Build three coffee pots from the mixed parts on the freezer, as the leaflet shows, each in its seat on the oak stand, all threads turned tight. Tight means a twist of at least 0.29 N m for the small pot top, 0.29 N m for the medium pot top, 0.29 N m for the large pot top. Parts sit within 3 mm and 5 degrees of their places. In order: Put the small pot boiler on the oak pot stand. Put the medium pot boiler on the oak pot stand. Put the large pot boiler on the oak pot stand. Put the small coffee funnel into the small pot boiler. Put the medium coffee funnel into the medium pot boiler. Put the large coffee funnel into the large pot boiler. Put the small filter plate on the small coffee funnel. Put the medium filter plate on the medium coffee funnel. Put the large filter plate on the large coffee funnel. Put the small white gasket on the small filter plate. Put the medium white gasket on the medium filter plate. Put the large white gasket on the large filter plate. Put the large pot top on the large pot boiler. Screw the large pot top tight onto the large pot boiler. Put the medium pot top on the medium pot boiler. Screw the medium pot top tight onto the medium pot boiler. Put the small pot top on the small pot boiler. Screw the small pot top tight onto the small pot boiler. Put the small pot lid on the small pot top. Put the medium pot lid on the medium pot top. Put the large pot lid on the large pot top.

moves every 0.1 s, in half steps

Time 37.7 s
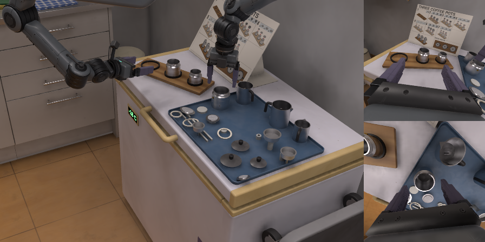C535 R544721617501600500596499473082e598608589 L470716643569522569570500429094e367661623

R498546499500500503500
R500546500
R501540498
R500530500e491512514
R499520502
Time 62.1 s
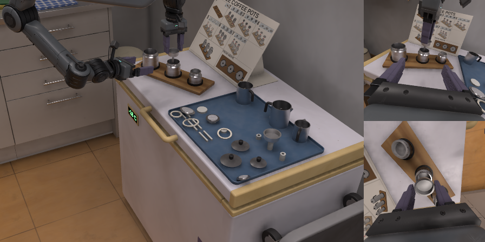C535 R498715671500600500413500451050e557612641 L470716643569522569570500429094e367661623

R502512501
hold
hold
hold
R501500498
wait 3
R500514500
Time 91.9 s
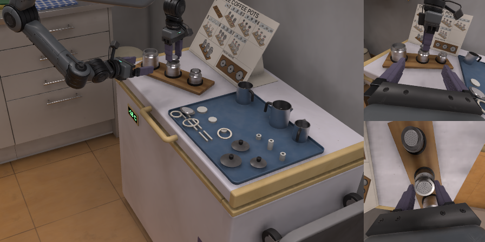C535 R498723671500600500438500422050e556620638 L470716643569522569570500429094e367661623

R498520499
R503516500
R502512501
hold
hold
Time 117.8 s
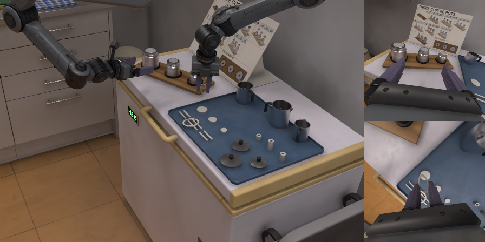C535 R527721605498599512600502497023e596617583 L470716643569522569570500429094e367661623

R451478612491502498500
R447476617493502496500
R446476619493500499500
R446476619493500499500e431484614
R447474617493500499500e426460618
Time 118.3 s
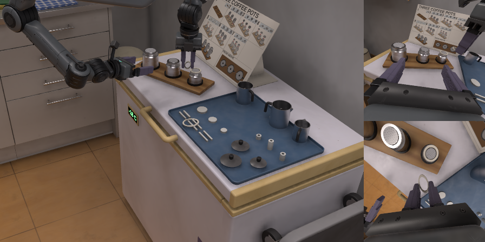C535 R511713640500600505600500497023e579621618 L470716643569522569570500429094e367661623

R447476617493500499500e423452605
R448484613494500501500e424466582
R456504593497500500500e429474563
R471532559497500500500e444492539
R486542530
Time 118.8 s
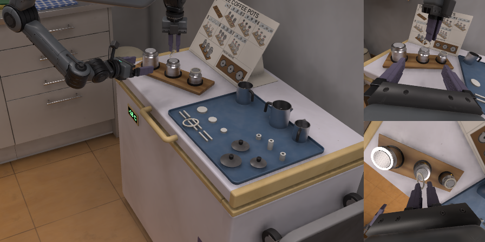C535 R499713667500600500600500497017e559612640 L470716643569522569570500429094e367661623

R496534507
hold
hold
R500500500500500500500
hold
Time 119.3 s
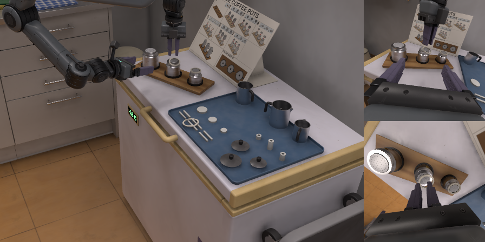C535 R498717668500600500600500497017e557615640 L470716643569522569570500429094e367661623

hold
hold
R502500501500510500540
R500502503500524500540
R500502503500538500540
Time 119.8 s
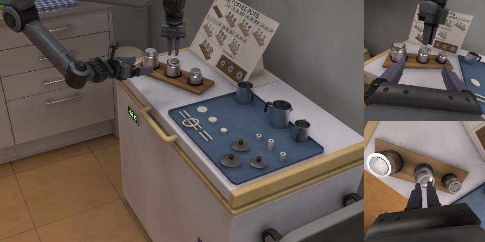C535 R498717669500600499599500488017e557615639 L470716643569522569570500429094e367661623

R502502501500552500540
R502504504500564500540
R502504504501570498540
R500504503501566498537
R500504503500556500500
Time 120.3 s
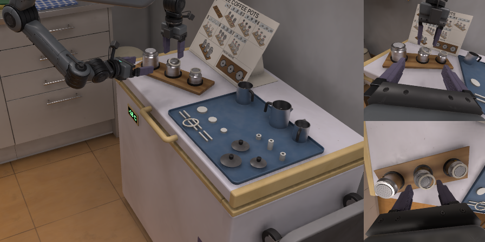C535 R499718669500600500579500439061e557621637 L470716643569522569570500429094e367661623

R502502501500542500500
R500502503500528500500
R499502502500518500500
R499500502502512501500
hold
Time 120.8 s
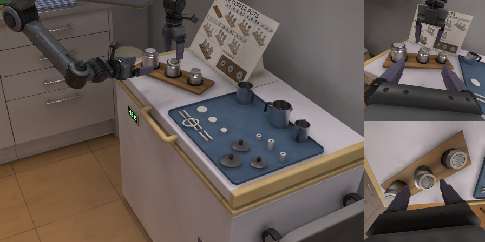C535 R499719670500600500556500417076e558623636 L470716643569522569570500429094e367661623

hold
hold
hold
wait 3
R501512498498508499500
R501526498498516499500
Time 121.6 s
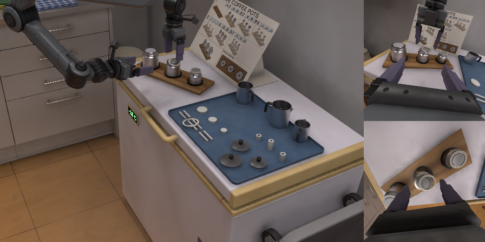C535 R499721670500600500552500414076e557623635 L470716643569522569570500429094e367661623

R501530498500516500500
R501526498500512500500
R502522501500508500500
R499518502
R497510503
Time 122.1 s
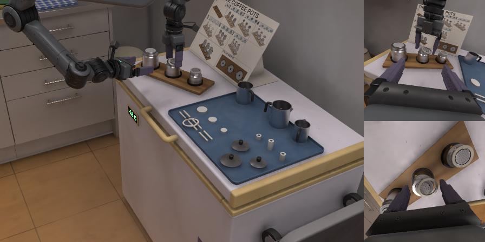C535 R499727670500600499545499410076e555627634 L470716643569522569570500429094e367661623

R495502506
R496498507
R496496507
R496494507
R496494507
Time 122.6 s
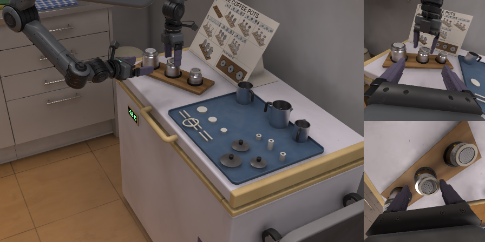C535 R498726672500600500545500411076e554627635 L470716643569522569570500429094e367661623

R498496506
R498496506
R498498506
R498500506
hold
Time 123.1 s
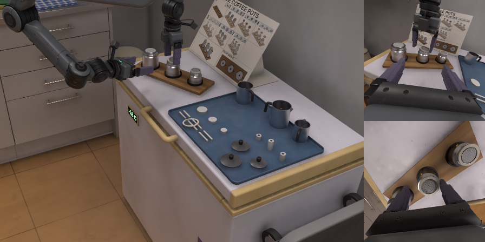C535 R497725673500600499545499411076e553627636 L470716643569522569570500429094e367661623

hold
R500500497
R501500496
R503500497
R501500498
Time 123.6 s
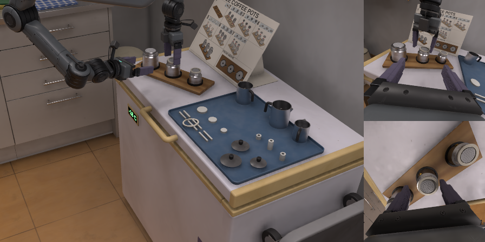C535 R497725673500600500545500411076e553627636 L470716643569522569570500429094e367661623

hold
hold
R503500497500490500488
R504500495500478500500
R504502493501468498500e505486507
R504502493500460500500
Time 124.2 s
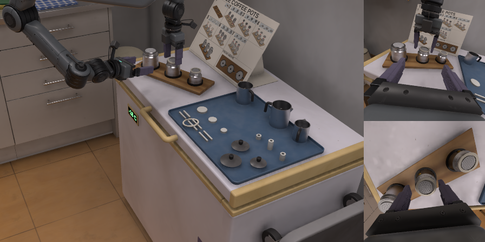C535 R498726671501600500561500421064e554625636 L470716643569522569570500429094e367661623

R504500495500464500500
R504502495500474500500
R500502497502482501500
R500502500500490500487
R502500501500496500500
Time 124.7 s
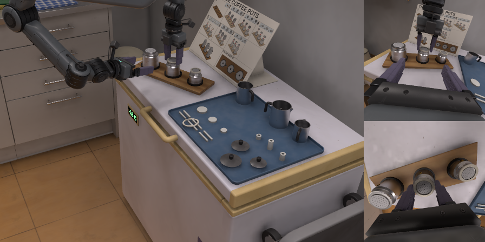C535 R498726671500600500575500434051e555623637 L470716643569522569570500429094e367661623

R500500500
hold
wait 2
R500500500500500500513
hold
hold
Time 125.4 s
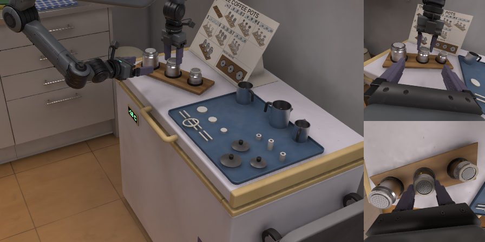C535 R498726671500600500575500434051e555623637 L470716643569522569570500429094e367661623

hold
hold
hold
R500492500
R500478500
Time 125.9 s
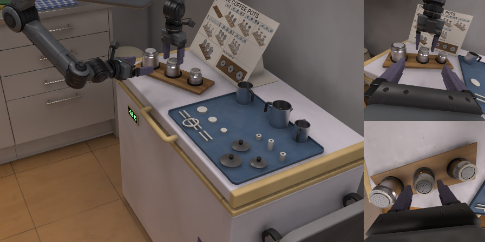C535 R498725670500600500576500434064e555623637 L470716643569522569570500429094e367661623

R500474503
R499478502
R500486500
hold
hold
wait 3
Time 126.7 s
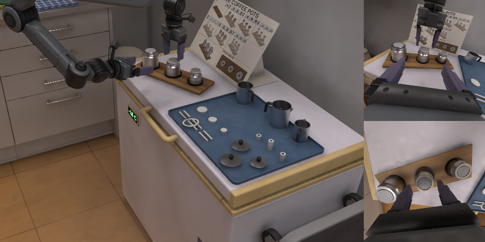C535 R499721671500600500575500434064e556621637 L470716643569522569570500429094e367661623

R500476497
R501452493499506502460
R510452482495524503460e528476495
R515466463492544506460e540474486
R522486443488564511500e551494467
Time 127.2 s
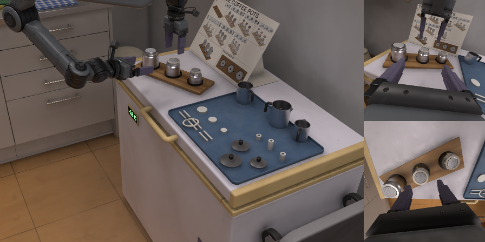C535 R500711666497600498562500422064e563616636 L470716643569522568570500429094e367661623

R526508428483580512500e562518445
R528518419477590512460e563528430
R529518418475594511473
R532518418471594507500
R531518416466594506500
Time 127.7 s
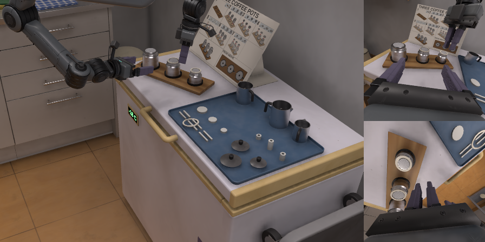C535 R508715644480597486483483403013e579622617 L470716643569523568570500429094e367661623

R529518418465592502500
R531518416460592501500
R532516418457590498500
R532516418454588496500
R531516419451586493500
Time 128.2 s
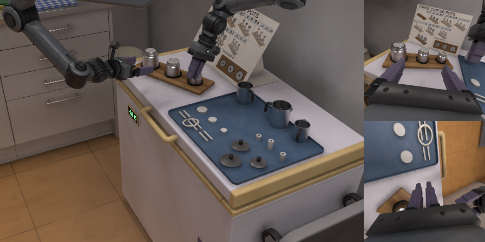C535 R517719621463589475418456464013e590624594 L470716643569522568570500429094e367661623

R532516418450584492500
R532516418446582489500
R532516418443580487500
R531516422442574485500
R529516425443568487500
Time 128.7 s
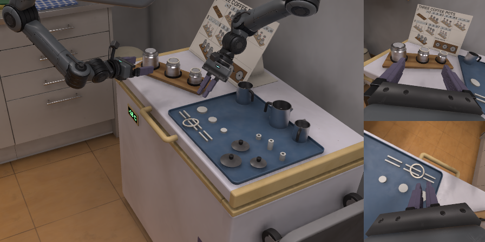C535 R526724598449578465420472553013e595622577 L470716643569522568570500429094e367661623

R518518434451556487500
R505524444462542489500
R486532457477524494500
R477536468490510497500
R478530479496504499500
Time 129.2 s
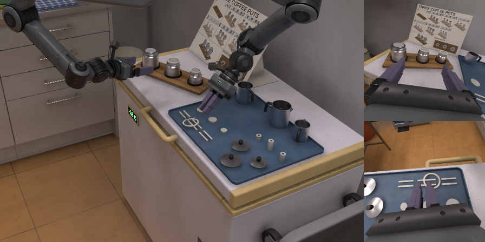C535 R525731584442571460443499582013e593626572 L470716643569523568570500429094e367661623

R485518487
R494508495
hold
hold
hold
hold
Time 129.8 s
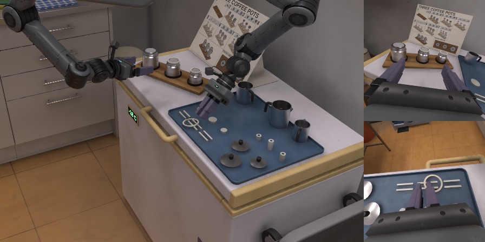C535 R523734582442571460443499582013e592628572 L470716643569522569570500429094e367661623

R489512494e496506507
R482524487498500499500
R480524486
R483518489
R489514491
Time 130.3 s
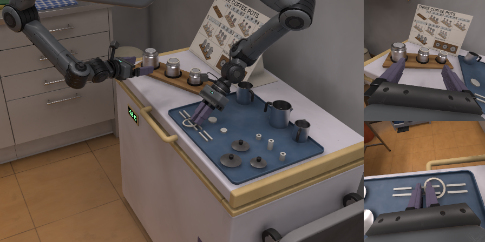C535 R519739579442571460443500582013e590631573 L470716643569522569570500429094e367661623

R494510495
R497506497
hold
hold
R499500502500500500487
hold
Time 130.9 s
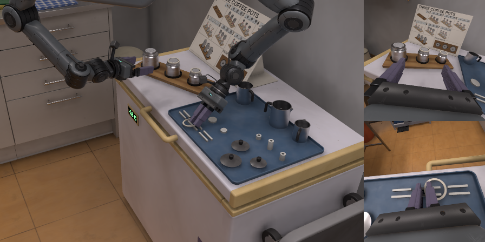C535 R518740579442571460443500582013e589632573 L470716643569522569570500429094e367661623

hold
hold
hold
hold
hold
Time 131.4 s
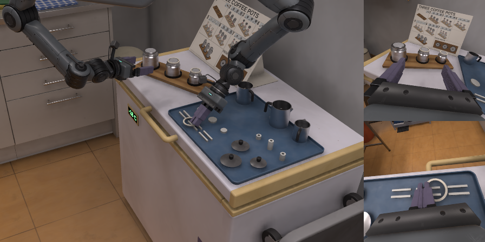C535 R518740579442571460443500582004e589632573 L470716643569522569570500429094e367661623

hold
R501474498
R500446500
R502422501503500500500
R498406506506496502500
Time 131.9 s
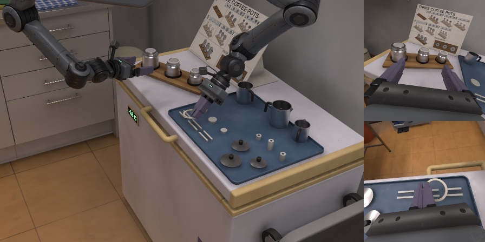C535 R518730579442571460443500582004e593626570 L470716643569522568570500429094e367661623

R490414525522482505500
R479434545538468508500
R468460567556452510500
R459478580569438511500
R457482589572430508500e490518544
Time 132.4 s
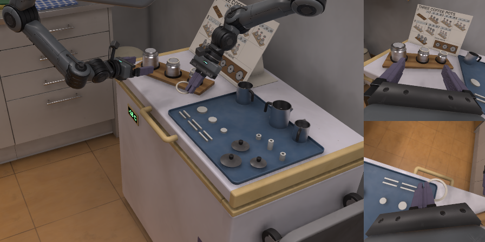C535 R512714593449582473420466548004e596620571 L470716643569522569570500429094e367661623

R457482592571426502500e488520552
R459482593571422496500
R459482590569420492500
R459480590564418488500
R457480592561418483500
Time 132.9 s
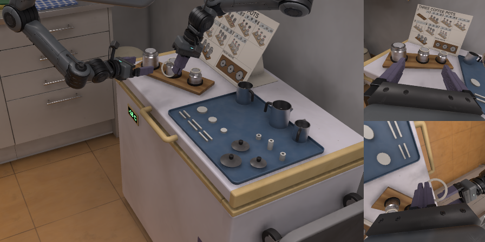C535 R500709619463593499417467455004e591627587 L470716643569522569570500429094e367661623

R459480593559418476500e457522589
R459480593556416471500e453514597
R460478592552414465500
R459478590549416463500
R459478590546416457500
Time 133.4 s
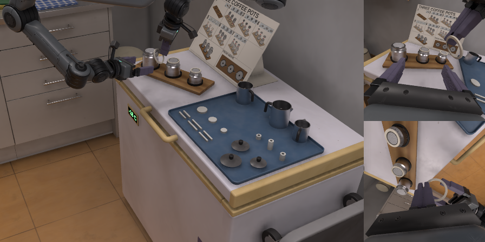C535 R489703645481594526479522405004e576631613 L470716643569522569570500429094e367661623

R460476592544418451500
R460476592539420447500e411470600
R459476590536420441500e406452601
R459474590532422436500e389414608
R459474590529426433500e378400596
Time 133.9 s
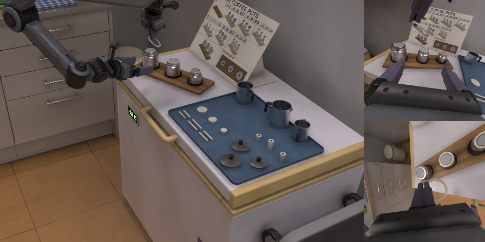C535 R477696670498585552567540437004e550618641 L470716643569522569570500429094e367661623

R462476586524434434500e373402574
R466482576521442437500e382424548
R473502561516454446500
R479528545510468459500e441508505
R488554524505482478500
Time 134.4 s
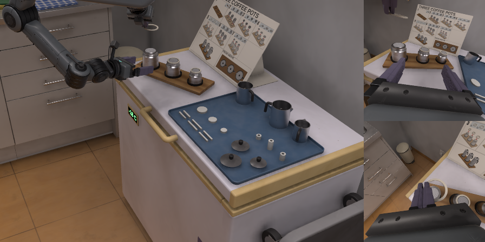C535 R468695690511571569599499485004e523604653 L470716643569522569570500429094e367661623

R496572507501494493500e492542491
R501574498500498500500e503550484
R501566496e507544485
R501548496e507534488
R501530496e506522492
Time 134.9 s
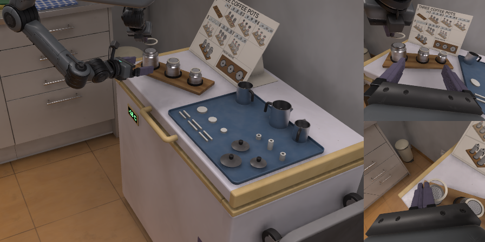C535 R468711691512570570599495488004e521615650 L470716643569523569570500429094e367661623

R501514498e504510495
hold
hold
hold
hold
R498510496
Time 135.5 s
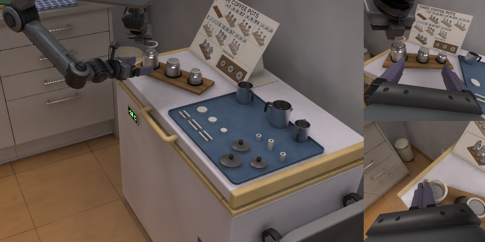C535 R468714691511570570599496488004e522616649 L470716643569522569570500429094e367661623

R498520493500500503500
R498522496
R501520498e502512494
R500516500e508516494
R501512498e507512495
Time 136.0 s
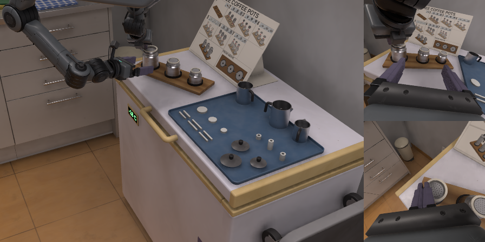C535 R468719690511570570599497488004e522619648 L470716643569522569570500429094e367661623

Re504506498
hold
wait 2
R500502500500500500510
hold
hold
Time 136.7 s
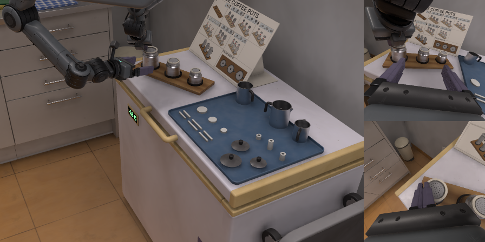C535 R468720690510570570599497488004e522620648 L470716643569522569570500429094e367661623

hold
hold
R500500500
R498498499
R499486494
R499472489
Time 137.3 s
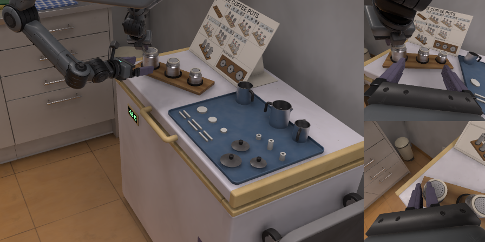C535 R467719690510571570599497488014e523620648 L470716643569522569570500429094e367661623

R499466489
R499468489
R499476492
R499484494
hold
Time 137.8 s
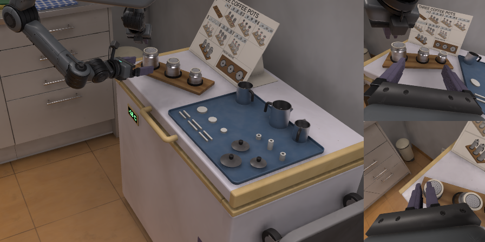C535 R467712687510571570599497488014e527620647 L470716643569522568570500429094e367661623

R498498499
hold
hold
hold
R500484482
R505468460499502502540
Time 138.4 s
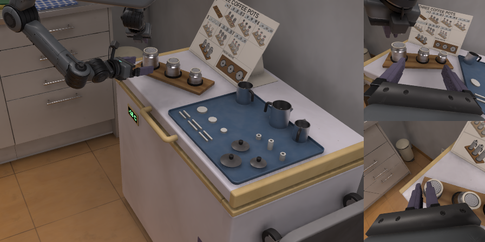C535 R467709685510570570599497488014e528621647 L470716643569522569570500429094e367661623

R531466437495508509540
R561472423490514515540e591570438
R588486422487520518540e619580407
R605500426488524521540e638554391
R613504427485526521540e641514396
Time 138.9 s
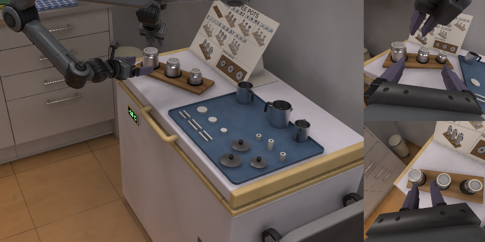C535 R485704665509578562596510474038e555637627 L470716643569523568570500429094e367661623

R614504428485528521540e630468418
R611504426485528521530e621430439
R610504425483528520500e615410437 L499502504500500500486
R610504425482528519500e607410415 L495510525
R608502426483528517500e594416393 L490518546
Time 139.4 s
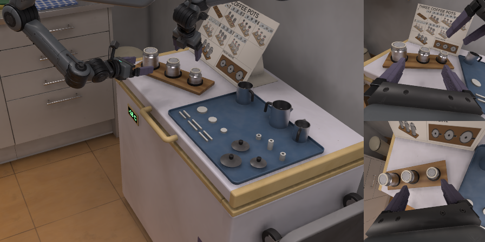C535 R513705647507587548584521450082e588620605 L470717644569523568570500429094e367661624

R607502428483528517500e579422373 L485524565
R608502426483528517500e560424362 L481530576
R608504426483530514500 L479532579
R608504426484530513500 L480532577
R607502425483530512500 L482528571
